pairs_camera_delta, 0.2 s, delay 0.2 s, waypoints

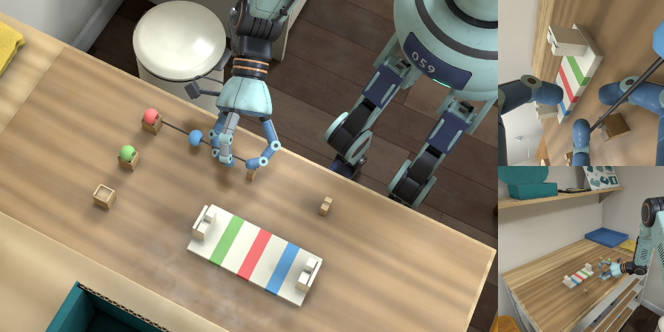R -25 1 1204, -16 98 6, 32 -1 95, 37, tips 0 -27 132, 23 13 133, -22 13 132. Camera 1178, 5 -39 -92

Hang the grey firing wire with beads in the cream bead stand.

position x=-10 y=-4 z=+1 rotation rx=+0.1 ry=+0.0 rz=+0.1 grip=+1 thumb thumb_x=+0 thumb_y=+0 thumb_z=+0 index index_x=+0 index_y=+0 index_z=+0 middle middle_x=+0 middle_y=+0 middle_z=+0
